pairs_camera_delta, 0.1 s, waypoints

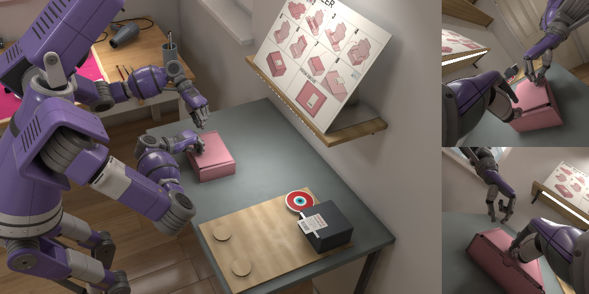R -89 8 1520, 40 44 80, 69 -72 5, 0, tips 14 47 122, 23 52 125, 4 50 125, -12 51 122. L -75 -78 1585, 24 89 38, -56 -19 80, 4, tips 16 -33 123, 16 -60 124, 7 -43 70, -10 -41 62. Base. Camera 1891, 0 -75 -66

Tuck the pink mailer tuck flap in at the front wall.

R: position x=+0 y=+4 z=+4 rotation rx=+0.1 ry=+0.1 rz=+0.0 thumb thumb_x=+1 thumb_y=+0 thumb_z=+0 index index_x=-1 index_y=-3 index_z=+0 middle middle_x=+0 middle_y=-1 middle_z=+0 ring ring_x=+0 ring_y=+0 ring_z=+0 | L: position x=-4 y=-7 z=+2 rotation rx=-0.5 ry=-2.7 rz=-2.9 grip=+3 thumb thumb_x=+0 thumb_y=+3 thumb_z=+1 index index_x=-1 index_y=-4 index_z=+1 middle middle_x=-1 middle_y=+0 middle_z=+4 ring ring_x=+0 ring_y=+1 ring_z=+4 | base forward=+0 left=+0 turn_left=+0.0
